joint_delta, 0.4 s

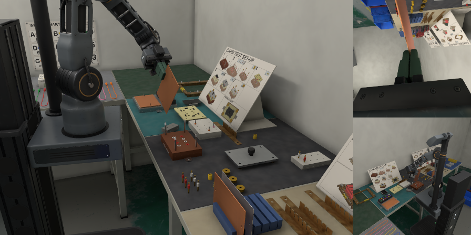R joints -40 1 133 -50 80 -44, 343 50 264, 25 -78 -57, 95 31 -2, 0. Torso joints 523. Base. Camera 205 -999 557, 16 90 -40, 98 -17 -1

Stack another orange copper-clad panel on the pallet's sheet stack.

R405513519459503434499 B500500500
